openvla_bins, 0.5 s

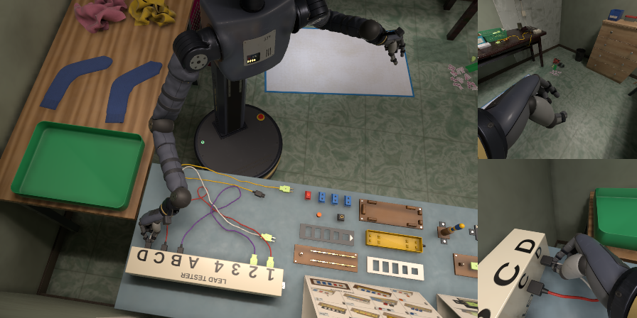R -327 296 1310, -12 88 46, -99 -15 4, 0, tips 11 40 124, 16 56 127, 7 43 65, -10 41 57, -21 41 52. L 641 -406 1430, 46 68 57, -64 70 -32, 21, tips 15 -22 124, 16 -73 126, 7 -43 74, -10 -41 66, -22 -39 60. Base. Camera 1383, 2 -40 -92

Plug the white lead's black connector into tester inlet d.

128 129 127 128 128 128 0 127 124 130 127 132 130 128 129 127 127 129 128 128 129 127 128 128 128 128 128 128 57 128 128 128 128 128 128 128 128 128 128 128 128 128 128 128 128 128 128
